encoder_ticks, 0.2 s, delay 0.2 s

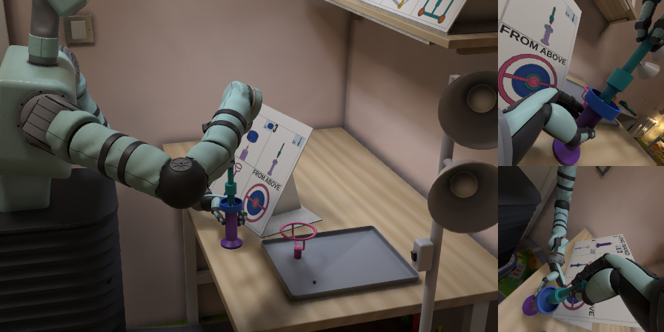R joints 65 60 -41 112 125 -85 -6, 452 -123 958, 3 0 -100, 1 100 0, 4, tips 13 31 105, 19 46 106, 2 49 106. L joints 29 17 -49 92 7 -11 108, 457 -118 805, 0 -99 -17, -100 0 0, 23, tips 11 -21 104, 17 -55 105, 2 -56 105. Torso joints 204. Base. Camera 155 -1522 1555, 22 89 -39, 97 -24 0
2786,2736,1578,3320,3467,1077,1981,4,13,31,105,19,46,106,2,49,106,2383,2237,1485,3100,2128,1918,3275,23,11,-21,104,17,-55,105,2,-56,105,204,0,0,2048

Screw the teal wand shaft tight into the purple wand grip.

2784,2735,1578,3319,3464,1078,1980,0,15,45,100,17,37,102,3,43,103,2382,2236,1484,3094,2125,1920,3272,8,14,-65,78,16,-25,89,4,-39,97,204,0,0,2048
